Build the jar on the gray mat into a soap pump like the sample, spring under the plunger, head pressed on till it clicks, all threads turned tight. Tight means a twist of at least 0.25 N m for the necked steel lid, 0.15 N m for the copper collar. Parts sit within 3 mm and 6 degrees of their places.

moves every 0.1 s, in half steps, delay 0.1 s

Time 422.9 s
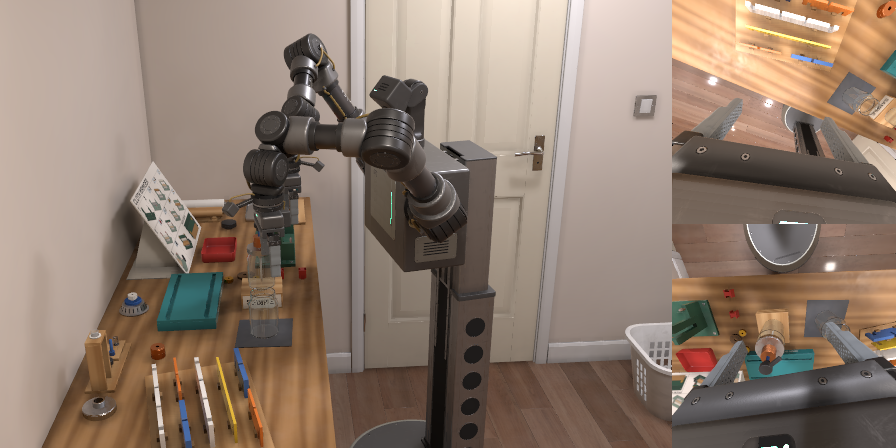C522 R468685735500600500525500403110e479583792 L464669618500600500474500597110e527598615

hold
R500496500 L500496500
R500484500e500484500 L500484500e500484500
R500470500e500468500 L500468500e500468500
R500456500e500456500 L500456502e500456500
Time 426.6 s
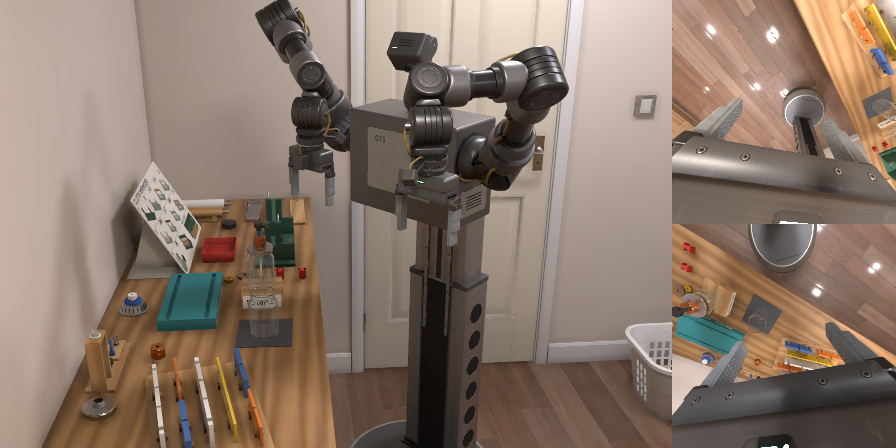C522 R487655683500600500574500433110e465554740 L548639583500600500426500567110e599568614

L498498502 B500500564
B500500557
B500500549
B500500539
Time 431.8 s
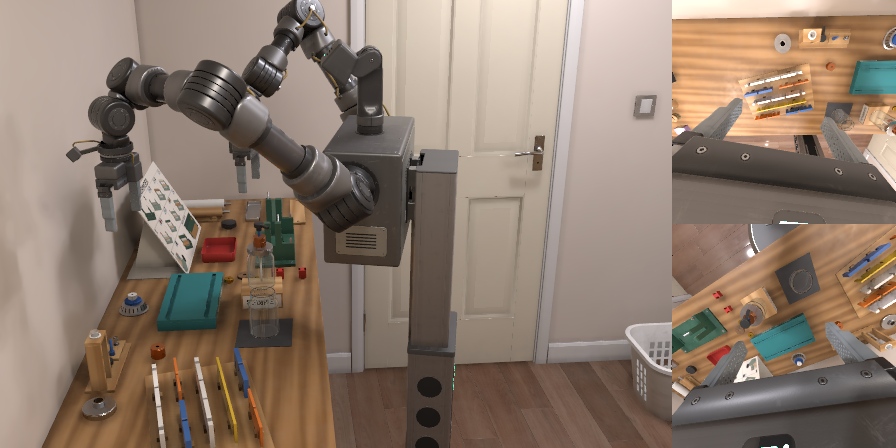C522 R444655717500600500480500402110e478553762 L389639614500600500520500598110e445568581

R500500498 L502500498 B500500459
B500500467
L501500496 B500500474
R500498498 B500500480
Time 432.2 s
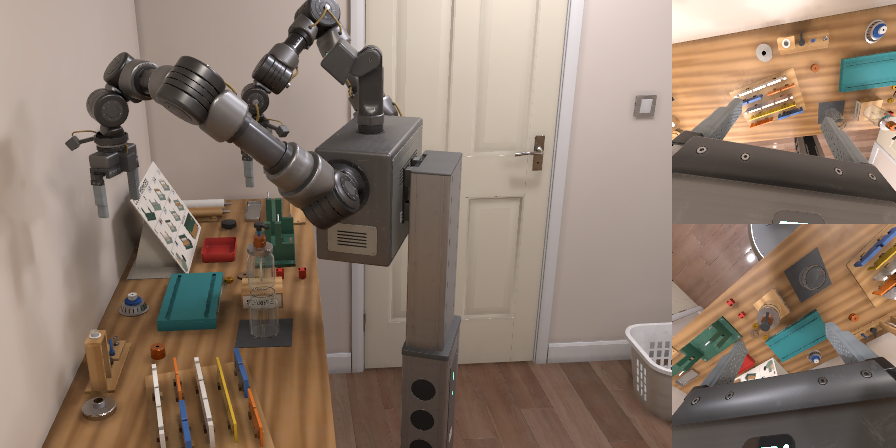C522 R449655727500600500469500405110e489553768 L382639631500600500531500595110e434568593

B500500487
R500500498 L502500498 B500500494
R500500498
L500500498
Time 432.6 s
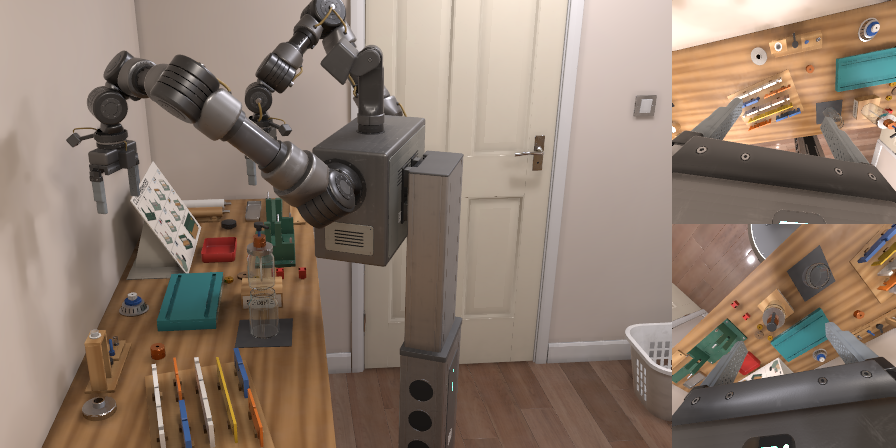C522 R450655729500600500466500406110e493553770 L381639635500600500534500594110e430568597

hold
hold
hold
hold
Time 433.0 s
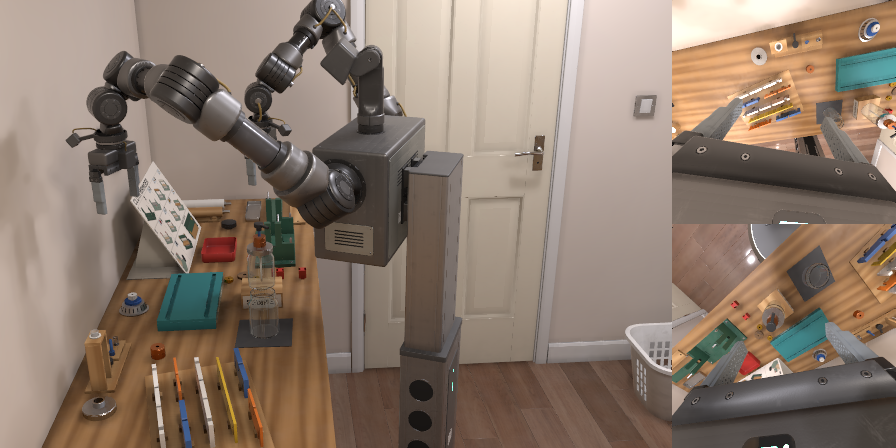C522 R450655729500600500466500406110e493553770 L381639635500600500534500594110e430568597

L500500498
L499500492500498502500
L496498482502494502500
L493498475504492503500
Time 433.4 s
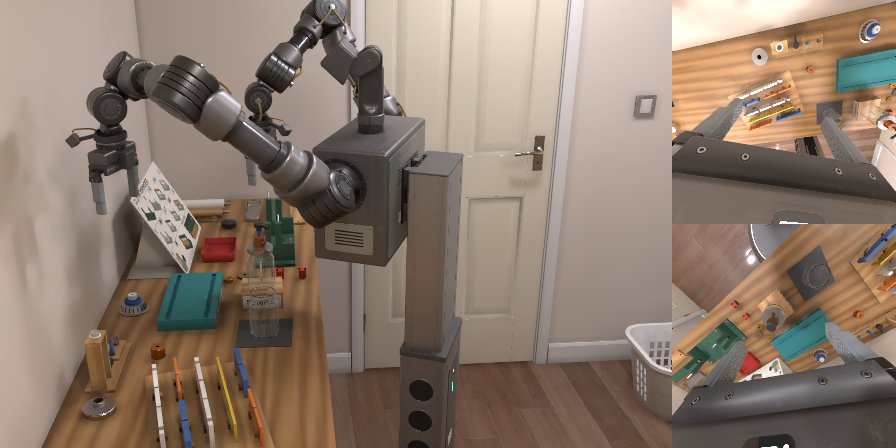C522 R450655729500600500466500406110e492553770 L381639634499600500533500594110e431568596

L491500465505490505500e514502466
L490502455507488505500e519502459
L489502447509484507500e522508451
L490506441509482507500e523514443
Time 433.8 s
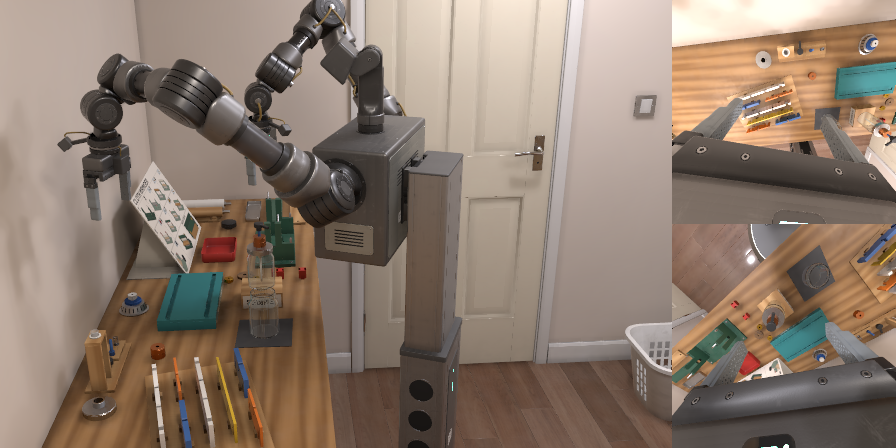C522 R450655729500600500466500406110e492553770 L379639626496600504525497597110e433569589

L492508435511480507500e526518436
L491514429513480508500e531522429
L491522427515478508500e535530425
L495530426517476508500e536540421
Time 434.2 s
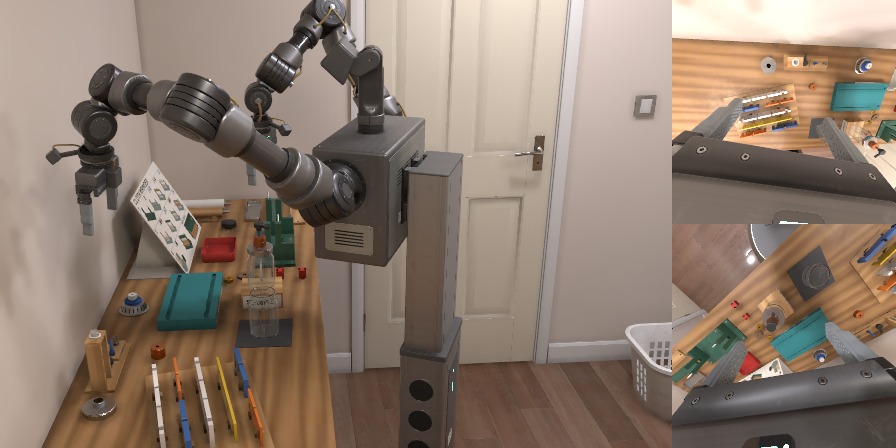C522 R450655729500600500466500406110e492554770 L376642610489598513510488599110e440574572

L497538428521474507500e538548419
L498546434523472507500e538558419
L501556441525472505500e538570419
L502566453527474505500e537580423
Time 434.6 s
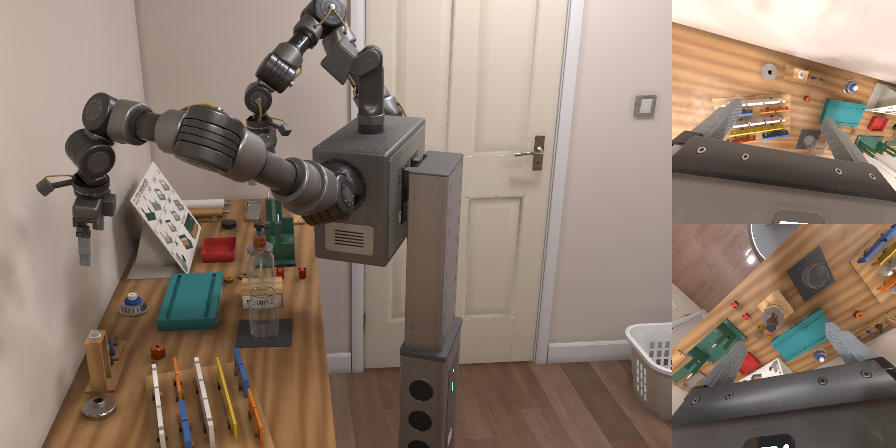C522 R450655729500600500466500406110e492553770 L376650598481595524494474596110e446583559

L504576467531476502500e535592429
L504586483534476502500e532604435
L504592499534478500500e525614444
L506594517534482500500e520620455
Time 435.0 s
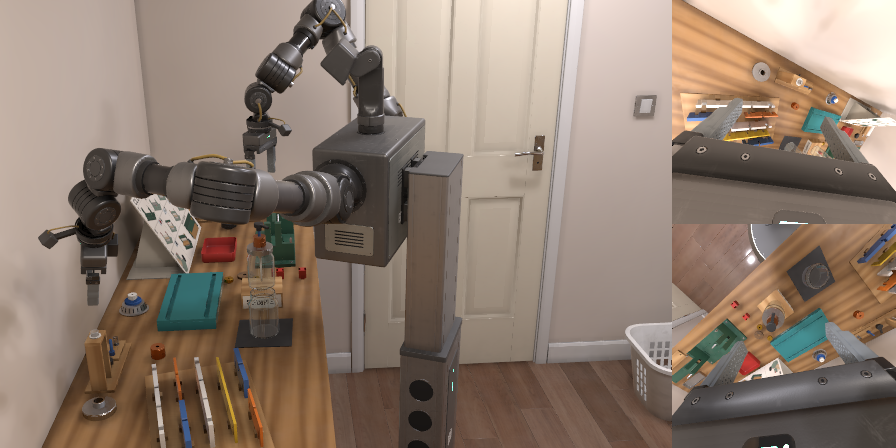C522 R450655729500600500466500406110e493554770 L376666592474587542478453585110e453601544

L508592531530490498500e512618468
L511584537522498497500e504602481
L512574535512504498500e495582495
L516566534506510499500
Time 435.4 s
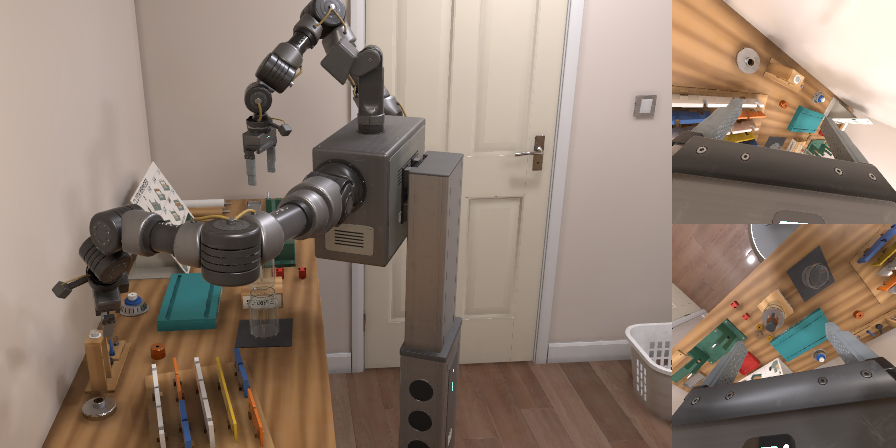C522 R450655729500600500466500406110e492553770 L378685598473578556472438574110e456625537

L518558534502516500500e486550504
L518556532498520500500e481546508
L516552534496524501500e472542514
L515546538494526503500e468532516
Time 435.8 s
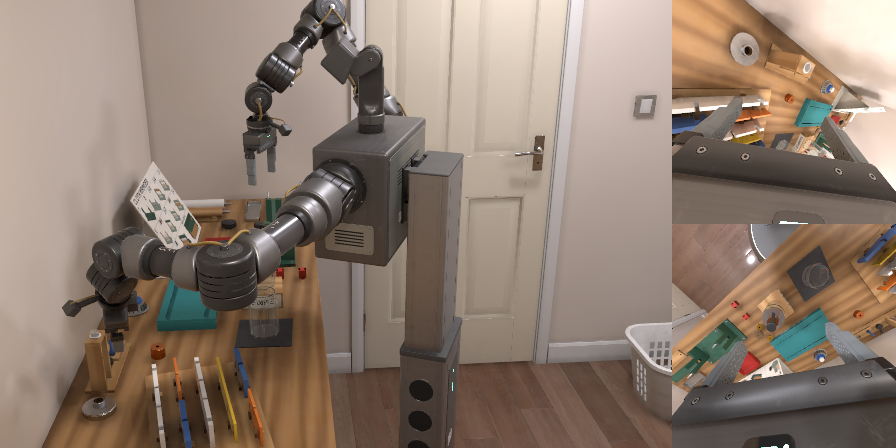C522 R450655729500600500466500406110e492553770 L382697605480578560482437576110e453637538

L516542544494528503500e466530520
L516538546492530503500e461522523
L514534547490530503500e455518528
L512528543491532505500e459508527
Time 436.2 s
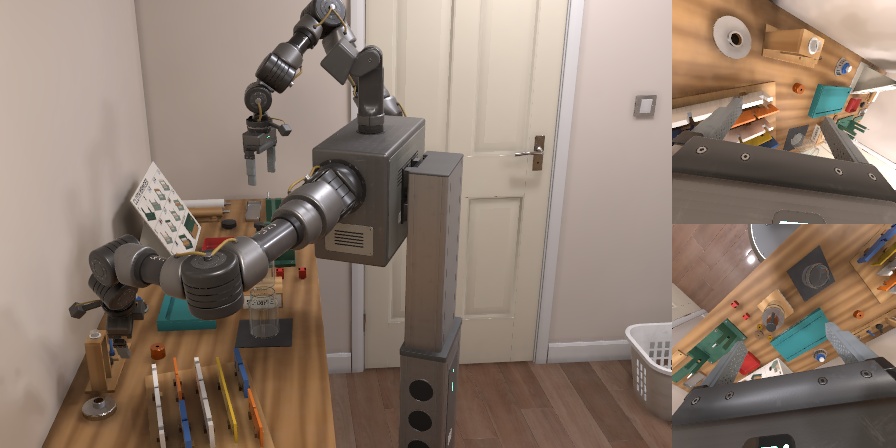C522 R450655729500600500466500406110e493554770 L385706614491580559499441581110e446643543

L509524541489534505500e456504532
L506520533487532508500e457496530
L506514530487532508500e454490532
L503510524485532508500e460482531
